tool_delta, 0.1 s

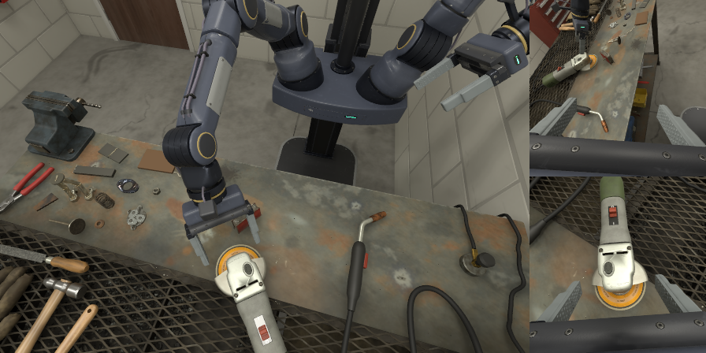R -81 529 152, 23 82 -52, -92 0 -40, 100. L 326 361 407, -75 63 -23, 4 38 92, 110. Camera 1549, -2 86 52, 100 2 0

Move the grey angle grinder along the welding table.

R500499515500500500497 L500500500500500500500
